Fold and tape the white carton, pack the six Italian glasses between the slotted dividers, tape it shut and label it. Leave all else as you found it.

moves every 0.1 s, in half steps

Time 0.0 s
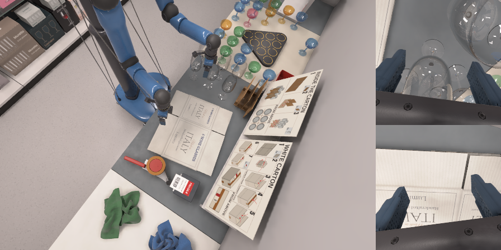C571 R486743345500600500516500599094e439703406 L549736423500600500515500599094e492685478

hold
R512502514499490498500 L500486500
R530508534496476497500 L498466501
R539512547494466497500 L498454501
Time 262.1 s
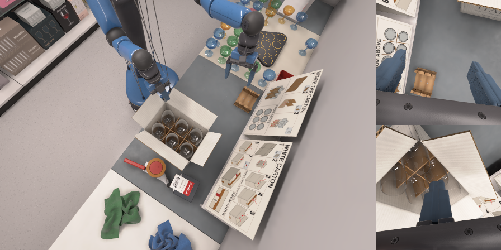C571 R492692348538590479584476549000e429675419 L570666359505592461416525548094e530634449

hold
R496494518492486502500 L501504506
R492492536484472504500 L503508510501502497500
R490492544482468505500 L504508511
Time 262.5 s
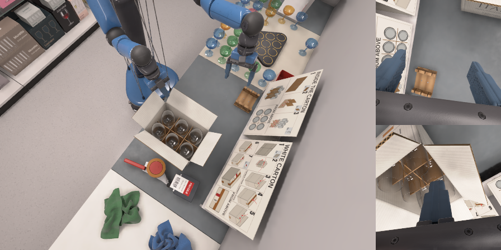C571 R491691353539589477577482561000e428677422 L571667360505592462417525549094e530635449

R490492544481466503500 L503508510
R493496545480466504500 L503510510500502500500
R493498545481468506500 L505510509501502497500
R492496548482468505500 L507508508501502497500
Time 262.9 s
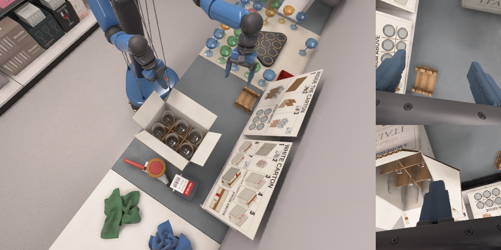C571 R489690363542587474559495581000e424681430 L572669362506592462418526550094e530638451

R493496550481468503500 L505510509
R494498551481468503500 L503510510499502498500
R495500553482468505500 L503510510
R495502553482468505500 L505508509501502497500
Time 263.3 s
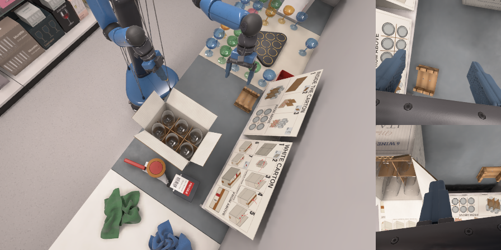C571 R488689374546584473537509592000e419685439 L573671364507592462418527551094e530640452

R495502553481468503500 L503510510
R495502553481468503500 L503510510
R495504553481468503500 L505510509499500498500
R497506557482468505500 L505508509499502498500
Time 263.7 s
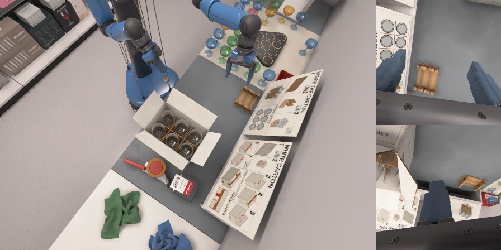C571 R487690386551582473513524596000e412688448 L574674366508592462419528552094e530643454

R497506557482468505500 L503508510
R497508557483468502500 L503508510501500497500
R497510557483466502500 L505510509501500497500
R496510555481466503500 L504510507
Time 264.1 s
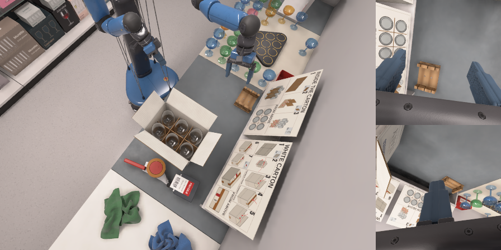C571 R486692399555580475488538592000e404689457 L575676368508592462420529552094e530645455

R497512557481468503500 L505510509499502498500
R495514557481468503500 L503510510
R495514557483468502500 L503510510
R495518557483468502500 L505508509
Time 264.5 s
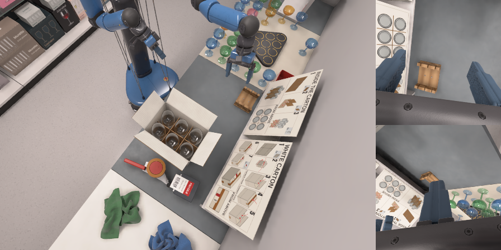C571 R485695411559578478466549580000e395688464 L576678370509592462421530553094e530647457

R494520556481466503500 L505508509501502497500
R492520557481466503500 L503510510
R492518552483470502500 L502510508
R495512532491482500500 L503504505
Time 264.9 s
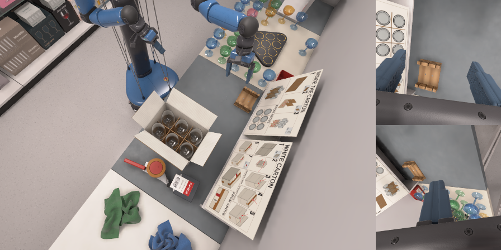C571 R483700423562576481447558562000e384686469 L577680372510592462421531554094e530649459

R499504510497494499500 L501500502
hold
hold
hold
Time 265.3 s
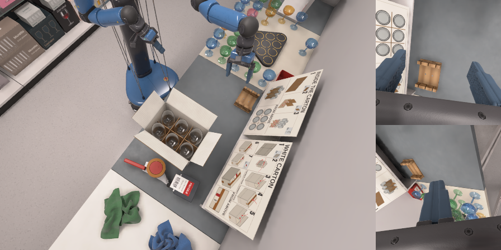C571 R484700423562576482447558562000e382686470 L577680372510592462421531554094e530649459

hold
B501498500
B505492500
B510483500
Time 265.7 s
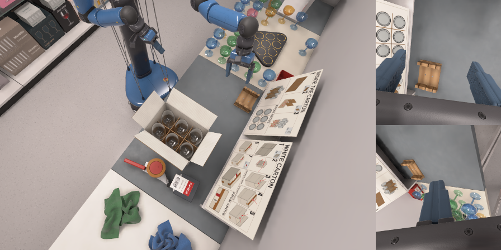C571 R483700422562576481447558561000e382686468 L576680370509592461421531554094e529649457

B516474500
B521465500
B525458500
B528453500
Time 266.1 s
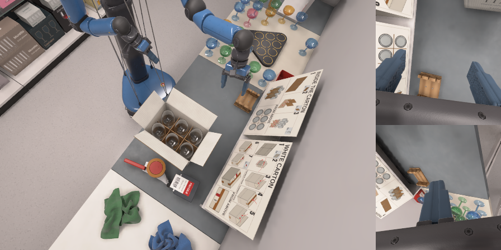C571 R475700403562576482447558562000e375686452 L568680352509592462421531554094e522649442

B531449500
B532446500
B533444500
B534444500
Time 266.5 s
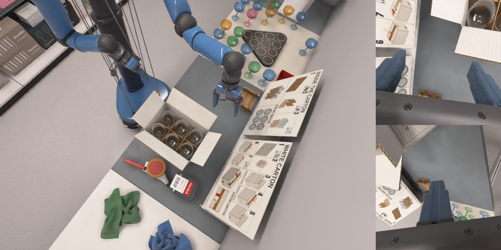C571 R464700377562576482447558562000e364686427 L557680326510592462421531554094e511649416

B533445500
B531448499
B528453499
B525459500
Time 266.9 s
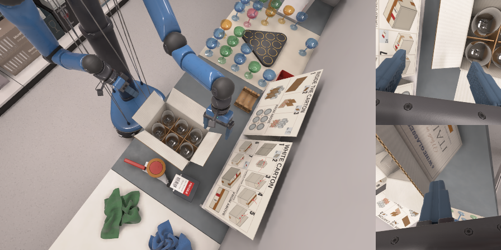C571 R453700352562576482447558562000e353686402 L546681301510592462422530554094e500649391

B521465500
B516473500
B510482500
B505491500
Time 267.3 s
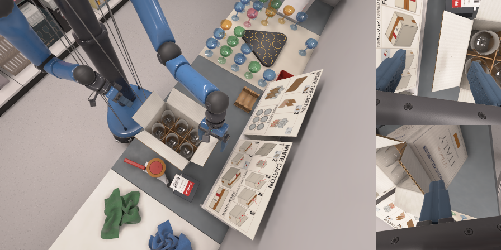C571 R448700341562576482447558562000e347686389 L541681290510592462422530554094e495649378

hold
hold
hold
hold
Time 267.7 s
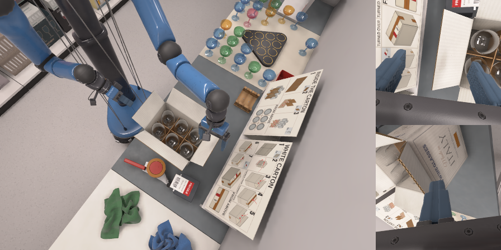C571 R448700343562576482447558562000e347686389 L542680291509592462421531554094e494649377

hold
L497504495
L496524497
L496546502
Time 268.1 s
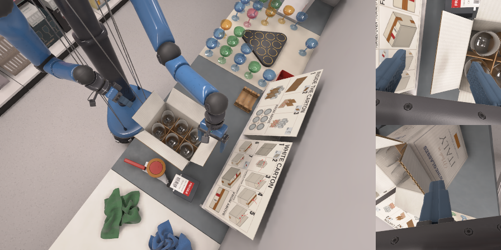C571 R448700341562576482447558562000e347686388 L541684290509592462422530554094e494650378

L496554502
L496552502
L496532500
L497510499
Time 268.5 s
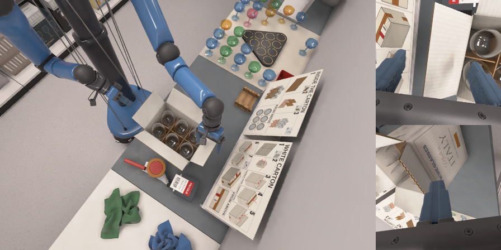C571 R448700342562576482447558562000e347686389 L540693290509592462422530554094e493653379

hold
hold
R516516530 L508534493
R533534552500502500500 L513570491500502500500
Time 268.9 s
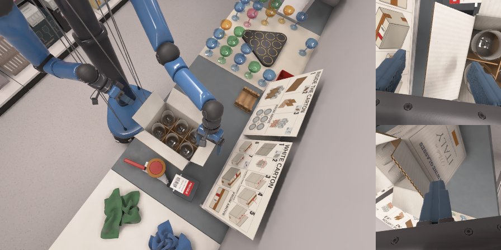C571 R450702346562576481447558562000e346686388 L541698289509592462422530554094e493652379

R540542526 L505580497
R542536488502500499500 L491568505
R540502473 L475528516499500498500
R537468473 L465484524498500496500
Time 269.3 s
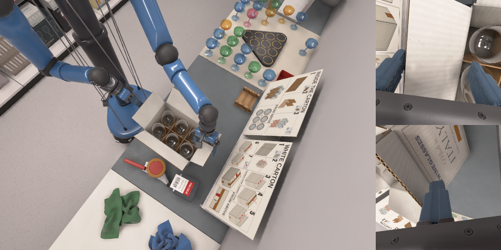C571 R460706344562576482448558563000e351687384 L538708291510592461422531555094e491656381

R539460472 L459472529
R544466469 L453480535499500498500
R550476466 L449490540499500498500
R550484463 L449496540
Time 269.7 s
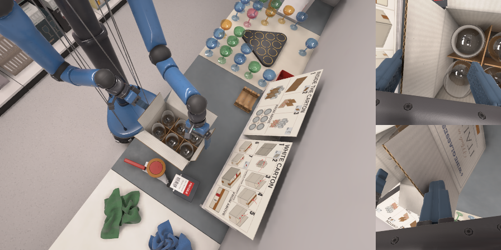C571 R470700337562576482448558563000e366689378 L528702298512590459423535554094e483667389

R550490463 L451500539508500510500
R550494466 L452500538512500518500
R548502467 L455504534514500522500
R546510468 L457508533514500522500
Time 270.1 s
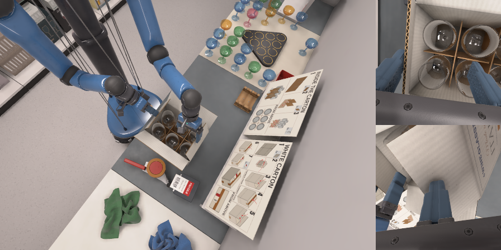C571 R480700330562576482447558563000e377688373 L517703306501594466420522556094e480671393

R539522472 L457514530515500524500
R533532477 L461518528515500524500
R523550483 L466522526513500520500
R515560490 L467528523512500514500
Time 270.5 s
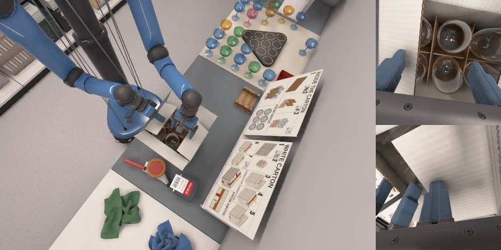C571 R487708325563576482448558562000e382687370 L510707311487596475418504557094e480671393

R506556494 L470534521508500510500
R501544497 L475538516
R498526501 L482536512
R496512502 L487530509
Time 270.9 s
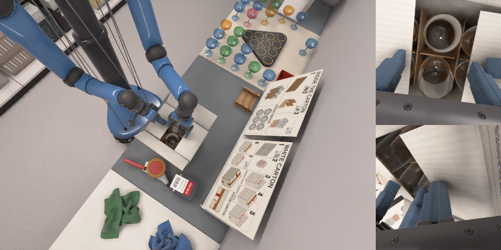C571 R489715324563575481448559562000e382687370 L505714314485596477418500557094e478674397

L493518504
hold
hold
hold
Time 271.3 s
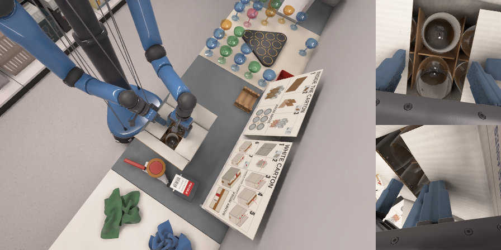C571 R489715324563575481448559562000e382687370 L504716315485596477418501557094e477675398

R460478515 L497502499501498502500
R422452529501498502500
R409440534 L497500499500498500500
R410446527503498501500
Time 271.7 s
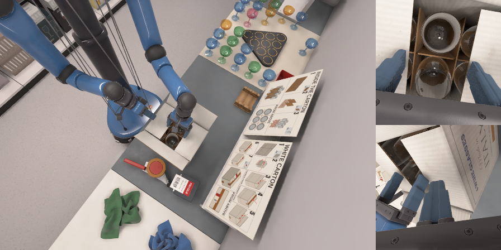C571 R473705329563576482447558562000e372689375 L504716315485596477417500556093e477675398

R415474494514500501500
R422506458527504503500
R434530434532504505500
R442542424534504504500
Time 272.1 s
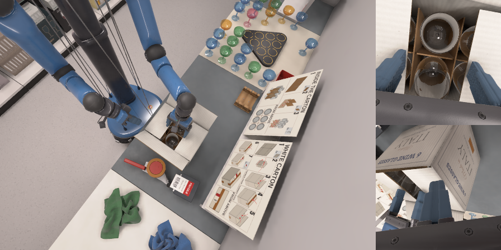C571 R457708319561579496448543573000e368689376 L504716315485596477417500556094e477675398

R445544421534506504500
R448542422534506504500
R463534425534506504500
R482524430535506506500
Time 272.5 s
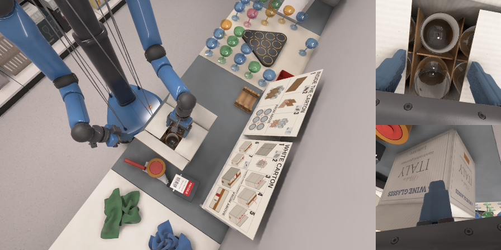C571 R448716303559579515450521584000e374687364 L504716315485596477417500556094e477675398

R510506440537506505500
R538490449537506505500
R556480456535506506500
R564476458534506504500
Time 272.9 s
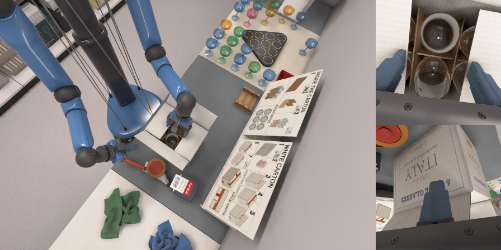C571 R456714292558574535454494588000e384680344 L504716315485596477417500556094e477675398

R565476457536506503500
R564476458536506503500
R555478463531506503500
R548480467527506503500
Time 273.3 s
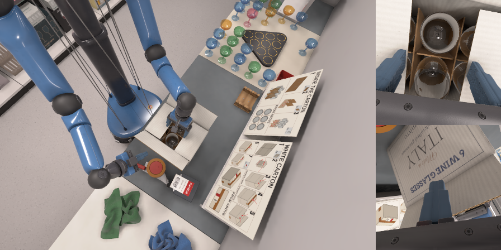C571 R470709283558564551458471586000e396666325 L504716315485596477417500556094e477675398

R543478479523504504500
R536468508
R529462532503502501500
R530468545
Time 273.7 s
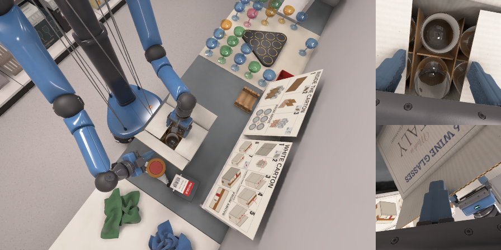C571 R477701286558561554460463584000e401659321 L504716315485596477417500556094e477675398

R532476551 L502502499
R536484553
R537490555
R536496553
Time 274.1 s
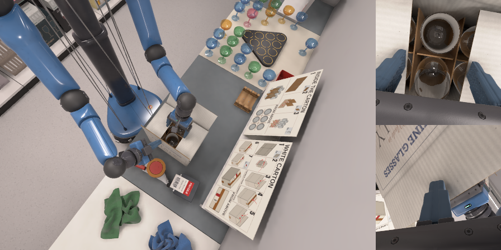C571 R485698297558561554460464584000e403665328 L504716315485596477417500556094e477675397

R532502546498498501500
R525506537489496501500
R519508526482496501500
R515508524482496501500
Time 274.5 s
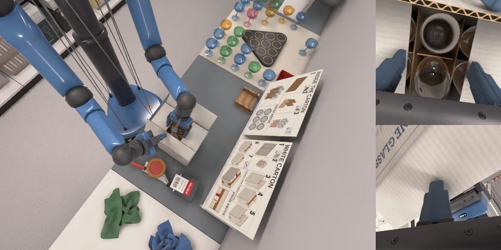C571 R490699304557566549458471586000e404668334 L504716315485596477417500556094e477675398

R516512525480496504500
R521524530472496507500
R521528530470496507500
R512518518
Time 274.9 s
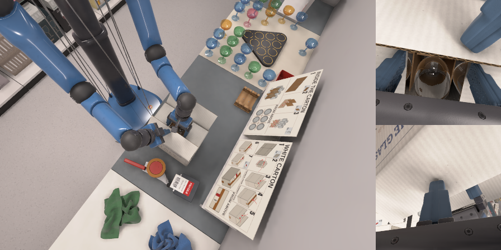C571 R494703310552577537457486589000e405671341 L504716315485596477417500556094e477675398

R505508509496498500500
hold
hold
R501502502504502500500 L507480505489500488493
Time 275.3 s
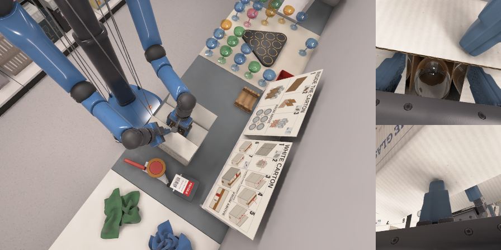C571 R494704310552577536457487589000e405672342 L504715315486596477417502556094e477675398

R502502504503502501500 L511458512479502475484
R507516512489500504500 L511446517476502472500
R514534522476500506500 L511444517472504474465
R514546522473500508500 L510442518468506483500
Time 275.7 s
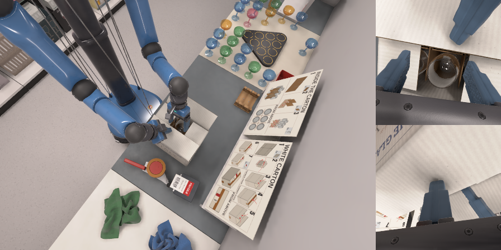C571 R495708312550582527458496591000e405673345 L506704318503591458421529555074e471681407

R512546518474498510500 L509442520467508493460
R509540511480500509500 L515444531466512496471
R507532508489500504500 L521452543468516495471
R503520505 L536468565476520490500
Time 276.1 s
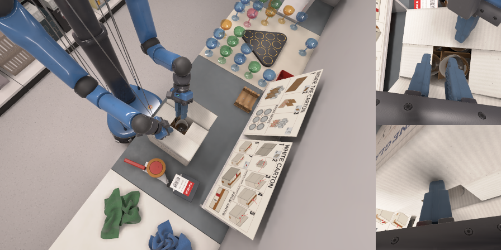C571 R496714314546587516457506590000e405675350 L509692327502578437429545554024e468685419

L550486582487522484486
L559498591492524482500
L559504591495524482489
R502514504501500502500 L555520584498522483500
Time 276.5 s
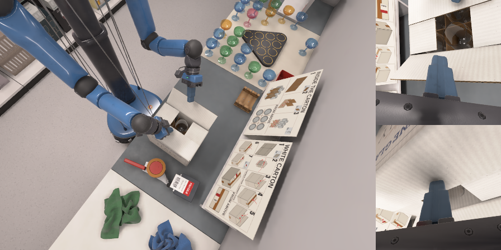C571 R496714314546587516457506590000e405675350 L521692347500573432446557562000e467687429

L547540572498518485500
L529572544498512492500
L509588511
L490540482
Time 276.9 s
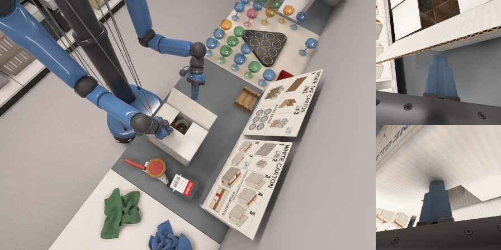C571 R496714314546588515457507590000e405675350 L525706354499573431454561565000e463688435

L477478462
L468462449
L464474442
L463482441500500500500
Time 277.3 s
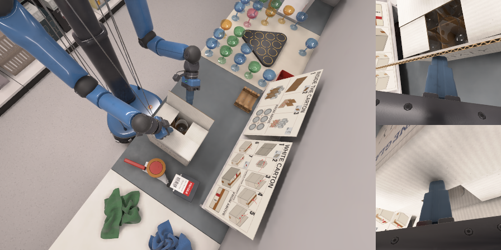C571 R496714314546588515457507590000e405675350 L518699343499573431454561565000e464688432

L460486440
L461494442
L465504444
L468518449
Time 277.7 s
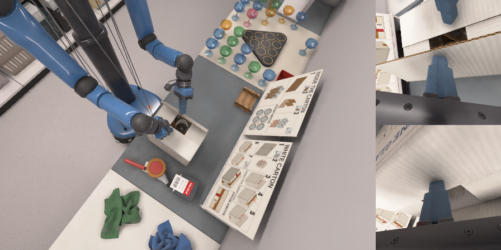C571 R496714314546588515457507590000e405675350 L509699330500573432454561565000e464687429

L468528451
L471536456
L475546463
L482554471
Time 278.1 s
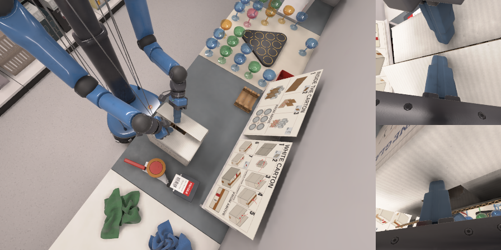C571 R496714314546588515457507590000e405675350 L504708322500573431454561565000e463687427

R502510504504500500500 L487554480
R499494498514500497500 L496522493
R493476492524500494500 L506486506
R490462485527500492500 L509468513
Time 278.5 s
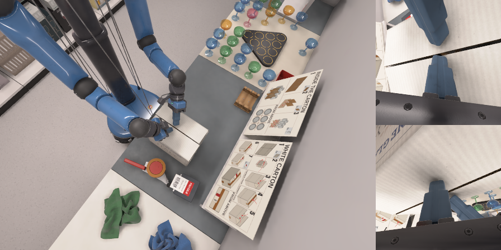C571 R496710313549584525458498590000e405675348 L503709321499572431454561565000e462687427

R489460483527500492500 L512466518
R484464479527502492500 L518470524
R481468474530504493500 L521474530
R480472472532504492500 L523474533
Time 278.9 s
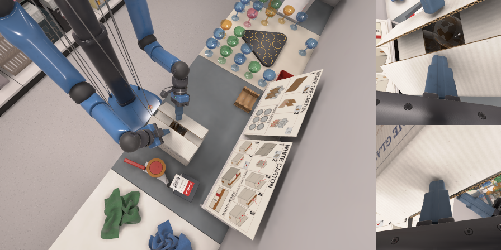C571 R492702308554573542459480589000e405672341 L507702326499572431454561565000e463687427

R483472473527504492500 L521474530
R489484483516502496500 L514484517
R494494494506500499500
hold
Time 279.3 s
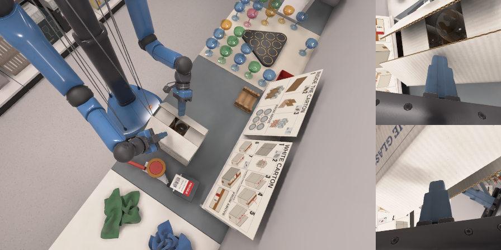C571 R490699305557566549459472587000e404669336 L509699329499573431454561565000e464687428

hold
R487476480503506501500 L501498502
R473458460506514503500 L502496504
R478472464508522507500 L501494502
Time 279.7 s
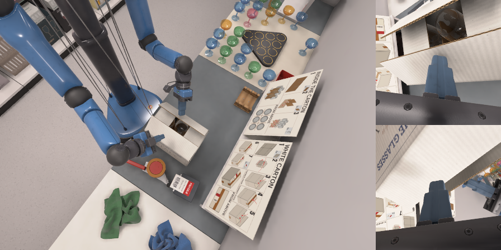C571 R487694300559566546466468589000e403669334 L509699330499573431454561565000e464687428

R492496482512528509510 L499494503
R497506490514532508508 L502494504
R498508492514534508529 L503494505
R498508492514534508500 L503494505
